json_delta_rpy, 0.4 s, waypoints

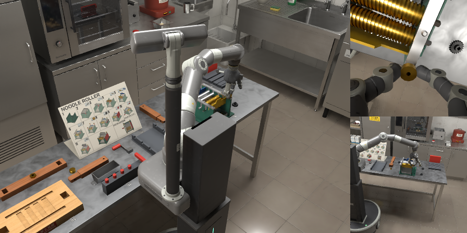R 311 -683 1020, 1 0 -100, 29 -96 0, 20, tips 0 -23 175, 30 113 167, 0 20 177, -30 109 169. Base. Camera -694 771 2115, 58 -57 -59, -70 -72 1

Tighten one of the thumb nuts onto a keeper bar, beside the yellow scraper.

{"arm": {"position": {"x": -1.8, "y": -0.5, "z": 0.0}, "rotation": {"roll": 0.0, "pitch": 0.1, "yaw": -28.9}, "grip": 0.02, "thumb": {"thumb_x": 0.0, "thumb_y": 22.1, "thumb_z": -8.7}, "index": {"index_x": 0.0, "index_y": -3.9, "index_z": 2.9}, "middle": {"middle_x": 0.0, "middle_y": -34.0, "middle_z": -16.0}, "ring": {"ring_x": 0.0, "ring_y": -1.1, "ring_z": 0.1}}}
